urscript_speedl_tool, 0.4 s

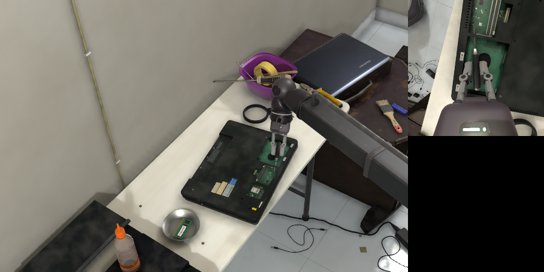R 137 1259 1161, -12 86 -49, -97 0 24, 13. Camera 1292, -5 71 70, 100 7 0

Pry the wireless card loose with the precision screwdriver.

speedl(in_tool([-0.002, -0.003, -0.004, 0.01, 0.02, 0.00]), a=5)
rq_move(255)
